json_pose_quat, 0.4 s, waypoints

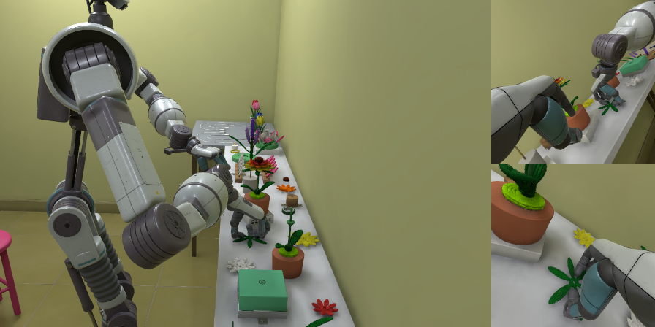R 482 -192 1, 0 0 -100, 94 -33 0, 18, tips 23 32 134, 25 85 136, 8 54 93. L 442 40 134, 34 -43 -84, -52 66 -54, 16, tips 21 -33 153, 23 -83 155, 9 -54 93. Camera 31 -1378 692, 32 89 -31, 95 -32 4
{"right": {"position": [0.482, -0.192, 0.001], "rotation": [0.000, 0.815, 0.579, 0.003], "gripper": 0.018, "thumb": [0.023, 0.032, 0.134], "index": [0.025, 0.085, 0.136], "middle": [0.008, 0.054, 0.093]}, "left": {"position": [0.442, 0.040, 0.134], "rotation": [0.093, -0.313, 0.906, -0.267], "gripper": 0.016, "thumb": [0.021, -0.033, 0.153], "index": [0.023, -0.083, 0.155], "middle": [0.009, -0.054, 0.093]}}

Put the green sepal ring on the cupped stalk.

{"right": {"position": [0.482, -0.192, 0.000], "gripper": 0.000, "thumb": [0.024, 0.042, 0.133], "index": [0.027, 0.073, 0.135]}, "left": {"gripper": 0.015, "middle": [0.009, -0.055, 0.093]}}
